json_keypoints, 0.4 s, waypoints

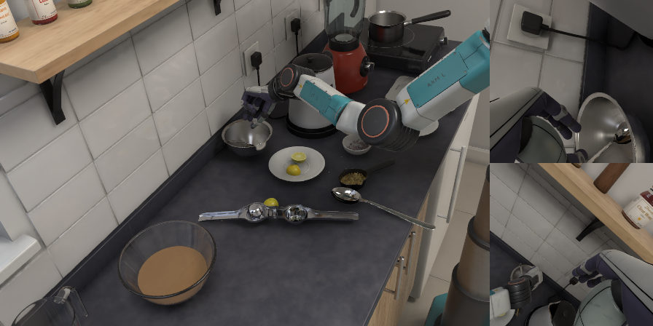R 445 78 528, 0 0 -100, 100 0 0, 93, tips 15 -10 122, 21 103 119, 4 105 123, -13 105 119, -28 102 98. L 679 140 119, 38 41 -83, -81 58 -9, 22, tips 15 -29 122, 24 -65 123, 7 -66 122, -8 -31 78, -18 -32 70. Camera 7 1101 894, 47 -63 -62, -85 -52 -11
{"right": {"points": [444.8, 78.1, 648.3, 388.1, 78.2, 528.4, 501.2, 78.1, 528.3], "thumb": [14.8, -9.7, 122.0], "index": [21.3, 103.4, 119.1], "middle": [3.9, 105.1, 122.9], "ring": [-12.6, 105.4, 119.5], "little": [-28.3, 101.5, 98.4]}, "left": {"points": [633.0, 90.6, 218.8, 662.1, 152.1, 117.7, 695.8, 127.9, 121.3], "thumb": [15.2, -28.9, 122.1], "index": [23.6, -65.4, 123.1], "middle": [6.5, -65.6, 122.5], "ring": [-8.4, -31.3, 77.8], "little": [-18.2, -31.8, 69.8]}}

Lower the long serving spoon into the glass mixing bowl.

{"right": {"points": [444.8, 78.4, 648.3, 388.2, 78.5, 528.4, 501.3, 78.4, 528.3]}, "left": {"points": [564.3, 103.8, 223.2, 572.6, 157.9, 114.4, 612.8, 151.4, 122.2], "thumb": [15.3, -28.2, 122.1], "index": [23.6, -65.5, 123.6], "middle": [6.6, -65.6, 122.5], "ring": [-8.5, -31.6, 76.9], "little": [-17.9, -32.4, 70.8]}}
